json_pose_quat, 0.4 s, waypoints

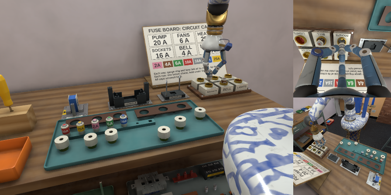R 591 -59 114, 0 1 -100, 45 89 1, 17, tips 0 -17 146, 14 8 146, -15 8 146. Base. Camera -110 384 371, 88 -21 -43, -24 -97 -4
{"arm": {"position": [0.591, -0.059, 0.114], "rotation": [0.003, -0.229, -0.973, -0.006], "gripper": 0.017, "thumb": [0.000, -0.017, 0.146], "index": [0.014, 0.008, 0.146], "middle": [-0.015, 0.008, 0.146]}, "base": [0.000, 0.000, 0.000]}

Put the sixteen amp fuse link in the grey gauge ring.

{"arm": {"position": [0.590, -0.058, 0.080], "gripper": 0.002, "thumb": [0.000, -0.010, 0.143], "index": [0.006, 0.003, 0.142], "middle": [-0.007, 0.003, 0.142]}}
